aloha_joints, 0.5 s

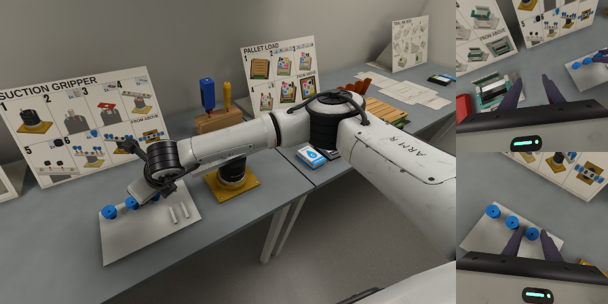R joints 82 13 -101 91 -124 59 58, 537 63 38, 43 27 -86, 53 -85 0, 47. L joints 29 100 -23 123 -94 61 27, 456 407 212, 54 -5 -84, -10 -100 0, 55. Torso joints 348. Base. Camera 148 -28 522, 68 -24 -69, -34 -94 0
[0.514, 1.742, -0.406, 2.151, -1.636, 1.059, 0.473, 0.43, 1.440, 0.221, -1.767, 1.587, -2.167, 1.023, 1.016, 0.36, 0.348, 0.000, 0.000, 0.000]

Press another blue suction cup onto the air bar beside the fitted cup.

[0.514, 1.742, -0.406, 2.151, -1.636, 1.059, 0.472, 0.43, 1.440, 0.220, -1.767, 1.587, -2.167, 1.023, 1.016, 0.00, 0.348, 0.000, 0.000, 0.000]
